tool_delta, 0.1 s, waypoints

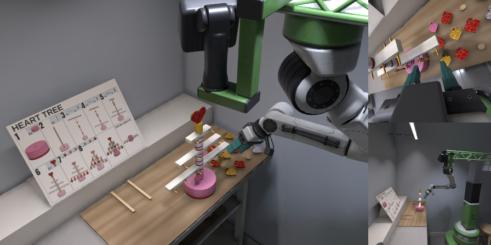R 157 807 953, -59 79 19, 74 42 53, 49. Base. Camera 962, -3 58 81, 100 4 0

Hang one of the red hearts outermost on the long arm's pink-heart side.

R581516534483453488500 B500500500
